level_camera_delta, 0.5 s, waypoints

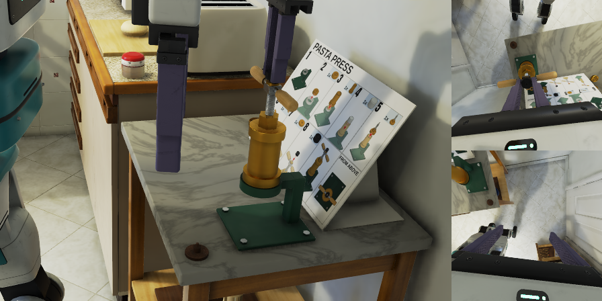R -38 286 599, 0 100 0, 3 0 -100, 128. L 112 333 964, 0 100 0, -28 0 96, 27. Base. Camera 658, 4 45 89, 100 -8 0

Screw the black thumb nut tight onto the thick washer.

R500500500 L500500500500619500493 B500500500
